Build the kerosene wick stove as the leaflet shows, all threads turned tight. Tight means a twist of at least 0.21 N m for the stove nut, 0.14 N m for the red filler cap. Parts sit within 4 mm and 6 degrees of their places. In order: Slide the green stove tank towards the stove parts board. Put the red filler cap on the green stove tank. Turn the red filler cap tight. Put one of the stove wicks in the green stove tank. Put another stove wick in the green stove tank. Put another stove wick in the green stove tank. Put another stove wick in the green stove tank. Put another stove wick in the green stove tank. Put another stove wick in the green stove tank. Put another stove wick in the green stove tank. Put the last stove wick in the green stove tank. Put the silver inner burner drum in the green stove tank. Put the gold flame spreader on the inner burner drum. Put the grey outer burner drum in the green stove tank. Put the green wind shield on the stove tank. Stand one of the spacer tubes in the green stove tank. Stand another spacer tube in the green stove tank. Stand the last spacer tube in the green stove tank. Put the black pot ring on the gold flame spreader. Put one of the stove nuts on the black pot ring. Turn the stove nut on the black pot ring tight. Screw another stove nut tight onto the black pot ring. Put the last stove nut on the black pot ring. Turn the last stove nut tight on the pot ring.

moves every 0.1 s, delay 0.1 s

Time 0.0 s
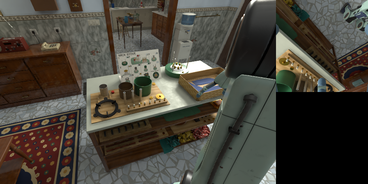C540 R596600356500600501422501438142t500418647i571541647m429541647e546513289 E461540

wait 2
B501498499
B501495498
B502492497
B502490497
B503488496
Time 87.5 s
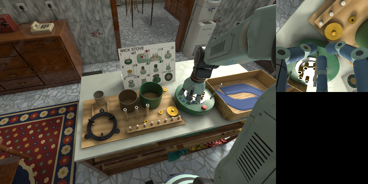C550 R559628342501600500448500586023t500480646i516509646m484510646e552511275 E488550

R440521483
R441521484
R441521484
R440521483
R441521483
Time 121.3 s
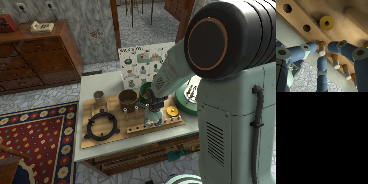C550 R522663331500600499585500553019t500483646i515509647m484509647e536523295 E488550

Rt500499500i500499500m501500500
Rt500504499i496497498m504498498
Rt500503501i498499501m502499501
Rt500504501i497499501m503498501
Rt500504500i498499501
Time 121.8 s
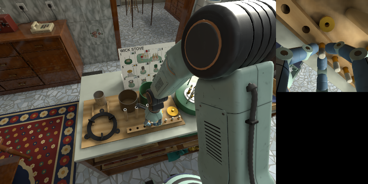C550 R522664331500600499585500553013t500485646i513507645m488507645e536523296 E488550

Rt500505500i496498500m504498500
Rt500502500i495497500m500499500
Rt500502499i496498498m504497498
Rt500506496i493496495m508495495
Rt500508496i491495494m511494494
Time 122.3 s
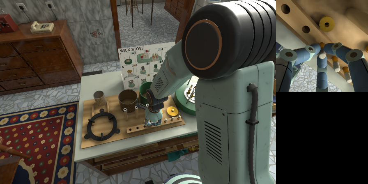C550 R522664331500600500585500553009t500488647i510506648m488506647e536523296 E488550

R500499500t500506497i493496496m508496496
R500492500i493496496m508496496
R501482500t500506497
R505470500
R510460500
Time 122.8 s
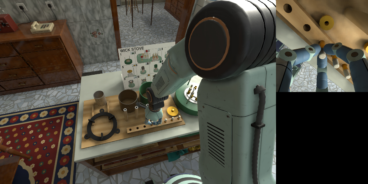C550 R522660331500600500585500553007t500489646i510506646m490506646e537521292 E488550

R517457501t500507497i492495495m509495495
R525459503500499500500t500507496i490494494m510494494
R535466505500498500500t500508496m511494494
R542473506500497499500
R545477509499497499500
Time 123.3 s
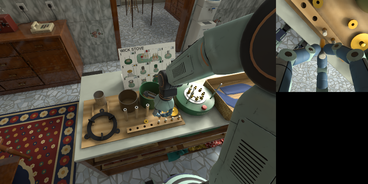C550 R536637332500600500584500555007t500489646i510506646m490506646e548511273 E488550

R546479512499497499500
R547479515500497499500
R545480517500497500500
R544480520500497500500
R543480523500497499500
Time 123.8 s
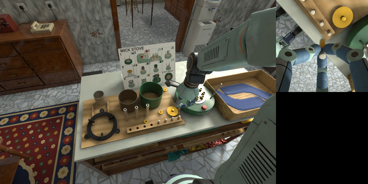C550 R559626339499600500581500559007t500489646i510506646m490506646e552510271 E488550

R542479525500497499500
R540480527500497499500
R537483528500497499500
R533489528500497499500
R527502526
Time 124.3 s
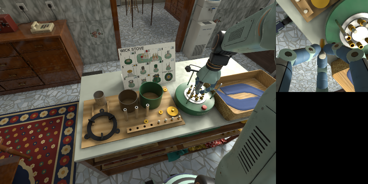C550 R581615352500600500577500564007t500489646i510506646m490506646e558513279 E488550

R522517523500498499500
R519531521
R518540520501499500500
R515542518501499500500
R512538514
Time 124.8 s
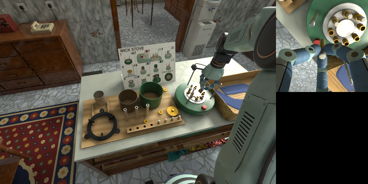C550 R594628366500600499575501566007t500489646i510506646m490506646e567524298 E488550

R507528509
R503518504
R501509501
hold
hold
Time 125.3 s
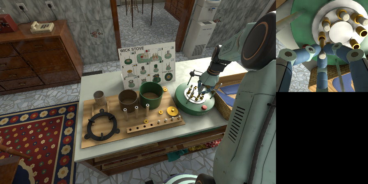C550 R597640369500600500575500567007t500489646i510506646m490506646e569529303 E488550

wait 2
R500501499
R499503499m510493494
R499505500
R500506500
R500506500
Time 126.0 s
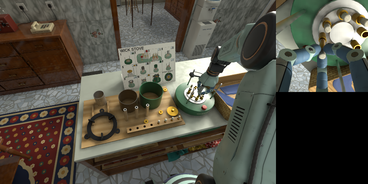C550 R597641369500600500575500567007t500489646i510506646m490506646e569529303 E488550

R500505500
R500505500
R500506500
R500506500
R500506500
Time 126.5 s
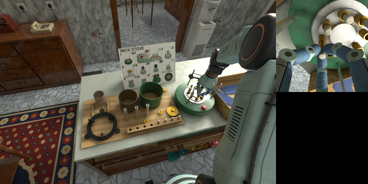C550 R597644369500600500575500567007t500489646i510506646m490506646e570530304 E488550

R500505500
R500505500
R500506500
R500506500
hold
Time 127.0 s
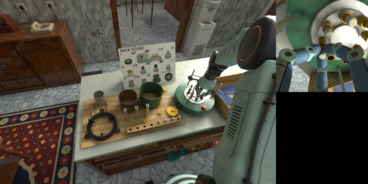C550 R597647369500600500575500567007t500489646i510506646m490506646e570532306 E488550

R500501500
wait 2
Rt500504498i494497497m506496497
Rt500501500i499500500m501500500
Rt500498500i502501500m498501500
Rt500496500i503502500m496502500
Rt500493500i506503500m494503500
Rt500493500i506503500
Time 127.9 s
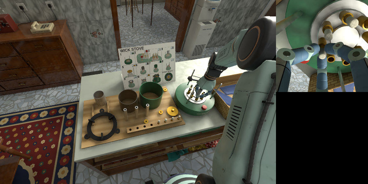C550 R597648369500600500575500567012t500486646i512507646m487507646e570532306 E488550

Rt500496500i504502500
hold
R500496500
R500487500
R499476496
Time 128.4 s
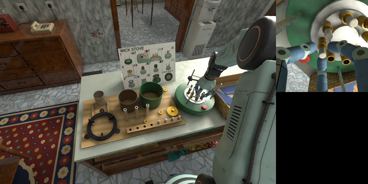C550 R597647369500600500575500567023t500481647i517509646m483510647e570532306 E488550

R496465487
R493459478t500498500i501501500m499501500
R489458471
R487464468
R485473469
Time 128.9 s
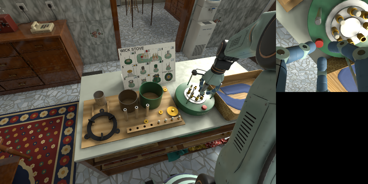C550 R593627359501600501574499567025t500479647i518510646m482510647e565520292 E488550

R483488470
R479505469
R474517467
R468523468
R463526471
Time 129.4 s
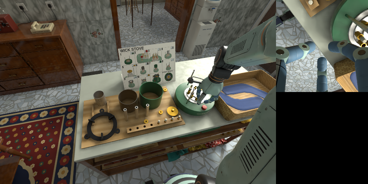C550 R579628340501600500575499567026t500479647i518510646m482510647e557511276 E488550

R459527475
R456526481
R453526487
R452527493
R451526499
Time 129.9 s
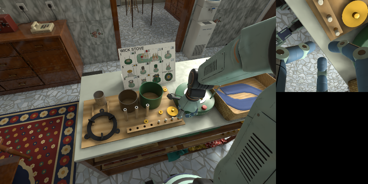C550 R555643330501600500575499567026t500479647i518510646m482510647e551512277 E488550

R452525503
R456523505
R464520507
R475514507
R485508504
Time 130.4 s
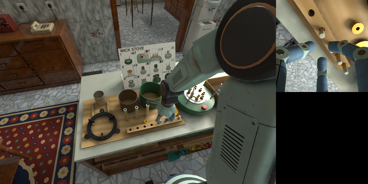C550 R535654332501600500575500567026t500479647i518510646m482510647e544517287 E488550

hold
hold
hold
R500500501
R500501501
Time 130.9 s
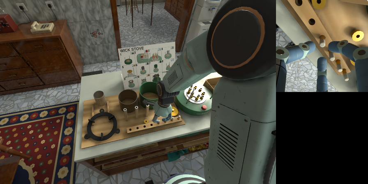C550 R533655333500600500575500567026t500479647i518510646m482510647e543518289 E488550

R500505500
R500509501
R500514501
R500517501t500505500i497498500m504498500
R501515500t500503499i497498499m504497498
